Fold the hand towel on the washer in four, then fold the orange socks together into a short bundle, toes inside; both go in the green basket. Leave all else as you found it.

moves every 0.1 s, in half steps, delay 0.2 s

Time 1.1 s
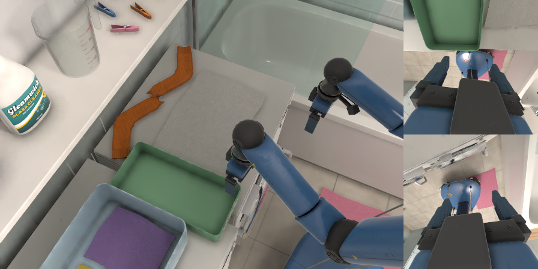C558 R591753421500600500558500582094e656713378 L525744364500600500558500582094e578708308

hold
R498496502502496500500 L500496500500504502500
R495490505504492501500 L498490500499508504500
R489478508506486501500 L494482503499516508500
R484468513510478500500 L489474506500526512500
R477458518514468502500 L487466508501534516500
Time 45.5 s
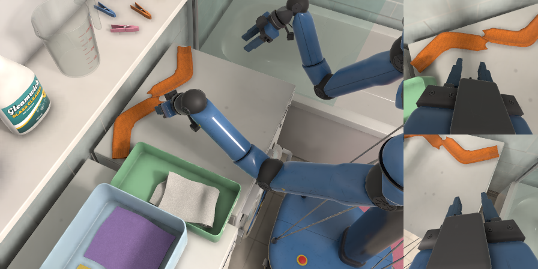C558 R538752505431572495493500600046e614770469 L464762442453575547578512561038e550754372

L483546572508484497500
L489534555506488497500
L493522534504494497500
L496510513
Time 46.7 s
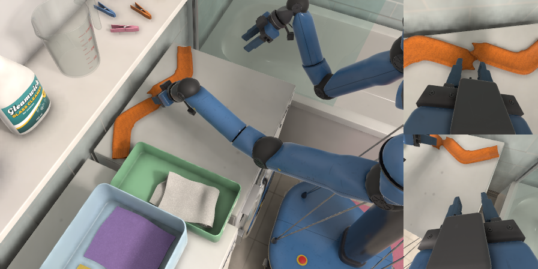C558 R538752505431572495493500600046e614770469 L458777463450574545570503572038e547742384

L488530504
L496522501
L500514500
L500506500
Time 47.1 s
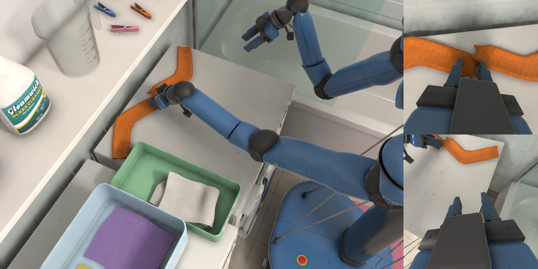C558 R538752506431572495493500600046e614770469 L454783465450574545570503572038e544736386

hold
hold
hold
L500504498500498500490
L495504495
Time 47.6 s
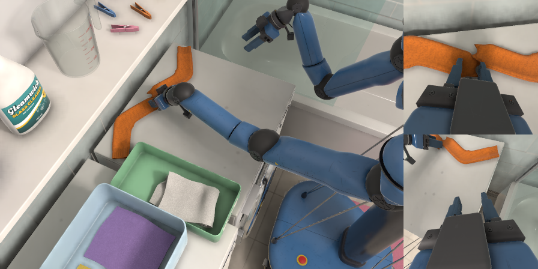C558 R538752505431572495493500600046e614770469 L454784465450574545570504572038e544736387

L492504491500500498481
L492504491
L493506493500500498490
L493508493
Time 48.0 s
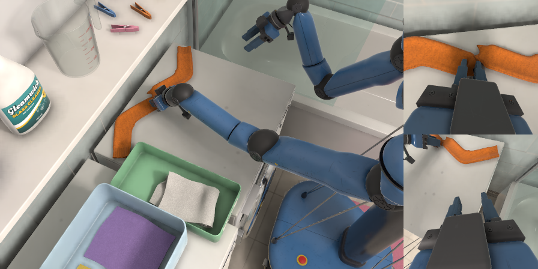C558 R538752505431572495493500600046e614770469 L453784464450574545569503572019e543735386

L493510493500500500495
L491510491
hold
L497510496
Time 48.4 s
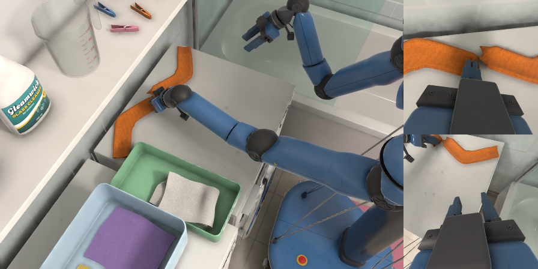C558 R539752505431572495493500600046e614770469 L451784462449573545569504572002e542734386

L499510496498500498500
L499510496498500498490
hold
hold
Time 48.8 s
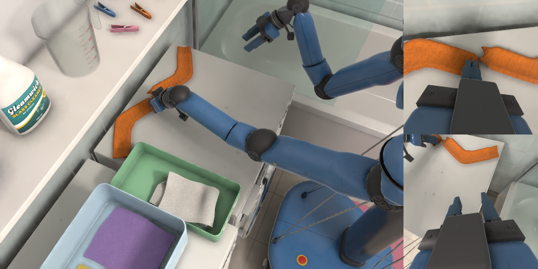C558 R539752505431572495493500600046e614770469 L450784462449574545569504572002e542734386

L509502505498506498500
L520490511497512496500
L538478520495524497500
L555468528494534499500
L567472528492542503500
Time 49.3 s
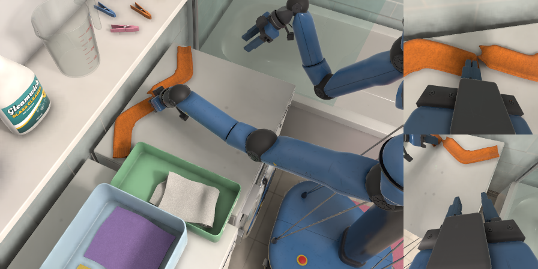C558 R538752505431572495493500600046e614770469 L452783463452575546572504569002e542734386

L575484526491548506500
L577492524491550508500
L576494520493550507500
L580496515495550509500
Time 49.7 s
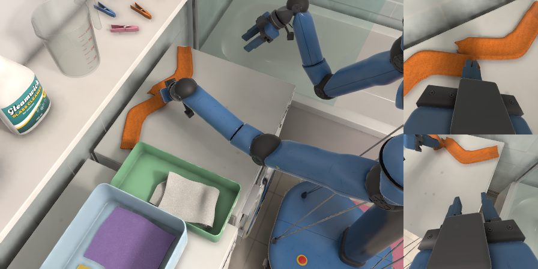C558 R538752505431572495493500600046e614770469 L466778469466577554589509544002e546740385

L583498513500550510500
L586498508502550510500
L588498506502550510500
L589500502502550510500
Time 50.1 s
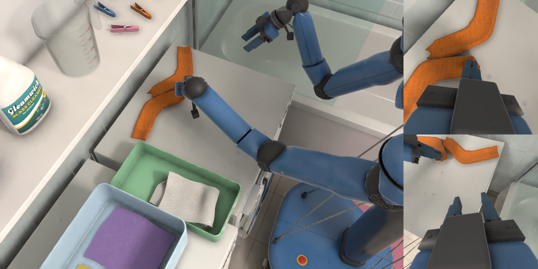C558 R538752506431572495493500600046e614770469 L483777472482577561598517508002e552748383

L592500495504548510500
L595502487502544510500
L596504478502540510500
L591506475501534508500
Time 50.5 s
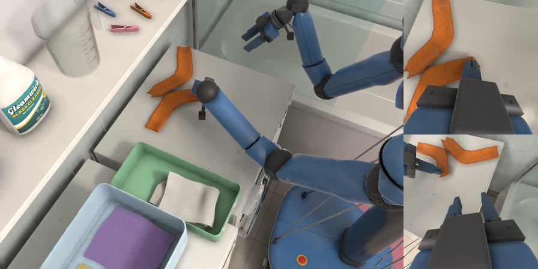C558 R538752506431572495493500600046e614770469 L506777472501575566591526469002e560758379

L586508470501530508500
L576508467501524508500
L565510465503518506500
L557510466503514504500
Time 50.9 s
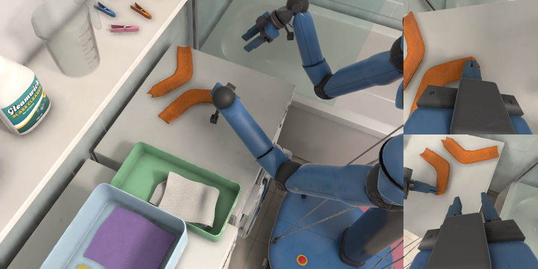C558 R538752505431572495493500600046e614770469 L525778465511575566579533448002e570767372

L549510468503510504500
L537508476502508502500
L522504486
L509502494500502500500
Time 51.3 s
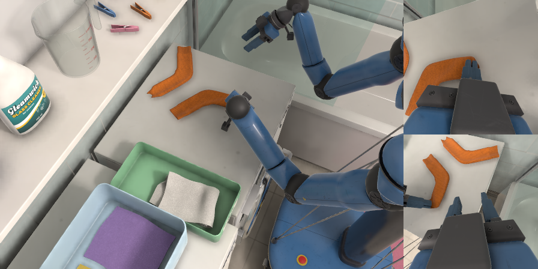C558 R538752505431572495493500600046e614770469 L536780459514574566573537443002e575771367

L504502497
hold
hold
L500498500500500500522
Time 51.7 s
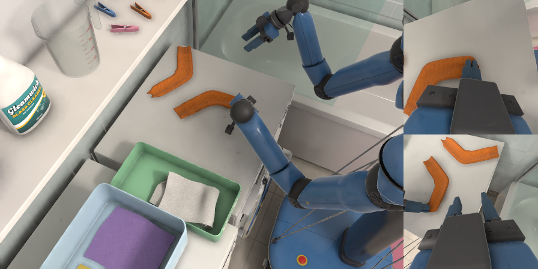C558 R538752505431572495493500600046e614770469 L539781457516574566572537441002e577773365

hold
hold
hold
hold
hold
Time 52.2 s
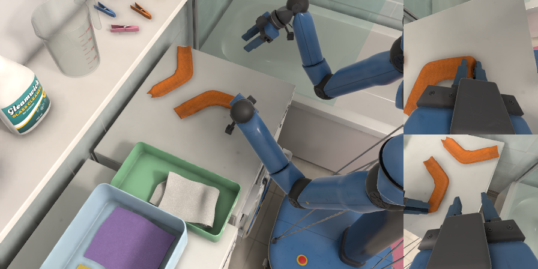C558 R538752505431572495493500600046e614770469 L539781457516574566572537441024e577773365

hold
L505498495
R498500500 L513496490
R494500499 L520488485
R486500500500504500497 L523478480500500500503
R465502500500512500500 L519462481
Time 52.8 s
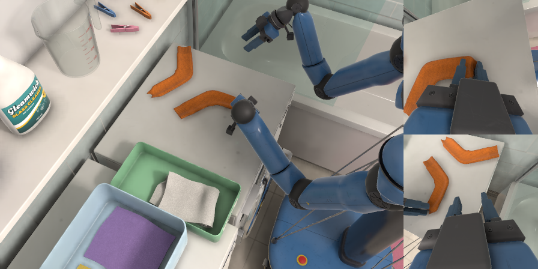C558 R538752506431572495493500600046e614770469 L540780456516574566572537441024e578773364

R445506499500518500500 L509450482500498500511
R428508493500520500500 L488442478500492500500
R417508485500522502500 L466442467502484502511
R413508476502520502500 L444448454502476502500
